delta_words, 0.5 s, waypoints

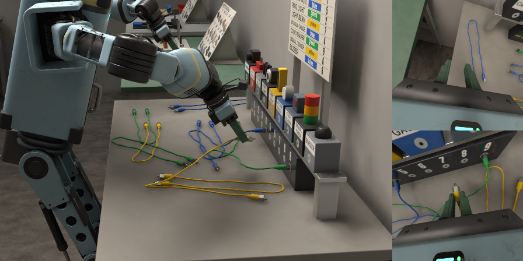R 131 549 1495, 55 84 3, 7 -1 -100, 13. L -71 454 2202, 56 83 6, 10 0 -99, 33. Base. Camera 649, 0 33 94, 100 0 0

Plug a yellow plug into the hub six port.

R right 49 down 41 away 86 ccw 2 close 12 L right 0 tipaway 0 B500500500
